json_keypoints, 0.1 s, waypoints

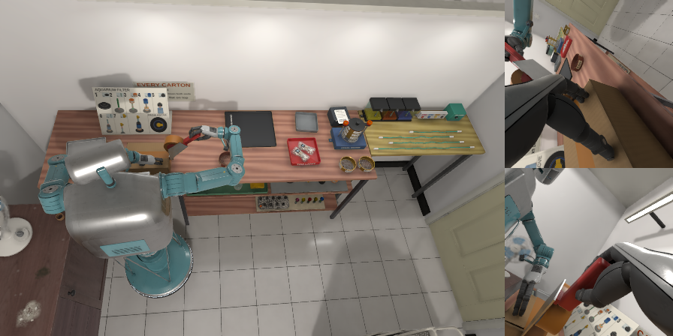R 398 -339 286, 6 84 -54, 16 53 84, 17, tips 14 28 125, 21 60 125, 5 61 124. L 363 -90 116, 33 -4 -94, 5 100 -2, 96, tips 14 9 124, 20 -103 125, 4 -101 125. Base. Camera -605 -333 1734, 46 -17 -87, -19 -98 10
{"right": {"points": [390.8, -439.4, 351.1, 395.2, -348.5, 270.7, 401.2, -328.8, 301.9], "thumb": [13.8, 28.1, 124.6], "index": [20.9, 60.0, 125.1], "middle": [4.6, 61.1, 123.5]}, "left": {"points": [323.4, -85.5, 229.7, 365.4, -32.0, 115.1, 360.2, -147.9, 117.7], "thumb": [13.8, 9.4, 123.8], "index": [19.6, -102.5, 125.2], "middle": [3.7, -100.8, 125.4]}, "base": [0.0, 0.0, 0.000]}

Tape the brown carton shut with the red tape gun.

{"right": {"points": [390.9, -442.9, 343.5, 397.9, -343.4, 275.9, 401.3, -332.9, 295.3], "thumb": [19.5, 57.1, 114.4], "index": [20.2, 45.2, 119.7], "middle": [5.0, 51.4, 118.9]}, "left": {"points": [325.6, -87.1, 222.1, 365.3, -37.8, 108.2, 362.2, -139.5, 108.5], "thumb": [14.9, 5.6, 124.8], "index": [21.5, -101.2, 125.3], "middle": [3.7, -101.0, 125.4]}, "base": [0.1, -0.2, 0.000]}
